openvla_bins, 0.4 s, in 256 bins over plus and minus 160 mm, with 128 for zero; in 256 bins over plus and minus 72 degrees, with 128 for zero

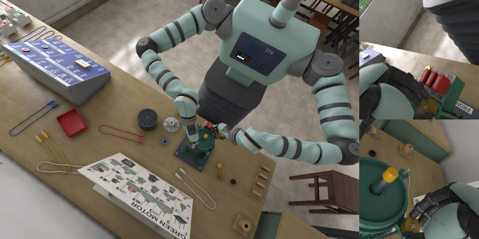R 43 90 735, -16 42 89, 37 86 -34, 17, tips 13 25 104, 20 55 105, 5 55 104. L 175 70 765, -14 45 88, 60 75 -28, 17, tips 12 -25 104, 20 -55 105, 5 -55 105. Base. Camera 1659, 15 -43 -89

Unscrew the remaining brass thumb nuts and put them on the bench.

128 129 127 140 93 56 8 128 128 128 128 128 128 128 128 128 128 128 129 140 93 55 7 128 128 128 128 128 128 128 128 128 128 128 128
